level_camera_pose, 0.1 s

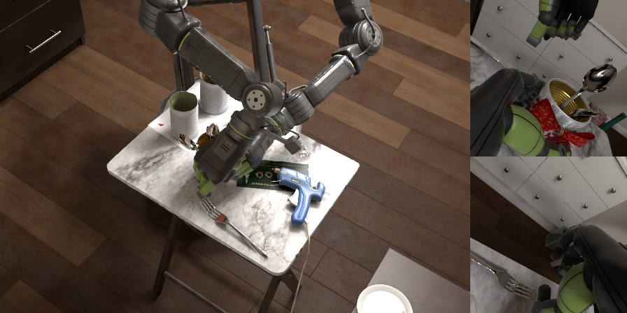R 3 960 702, -14 99 7, -66 -4 -75, 23, tips 16 20 106, 16 74 108, 6 43 74, -10 40 66, -21 40 59. L -1 1000 833, -95 30 -1, -1 0 100, 75, tips 15 -1 125, 21 -91 126, 4 -92 126, -13 -91 122, -27 -89 109. Camera 1064, 3 77 64, 100 -5 0
R501740425486599507434496425023t500500500i500500500m500500500r500500500l500500500 L500750458405530499499500600075t500500500i500500500m500500500r500500500l500500500

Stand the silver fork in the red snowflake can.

R501752426490599507432498427023 L500750458405530499499500600061t501490501i500505501m500502500r500501500l500499500
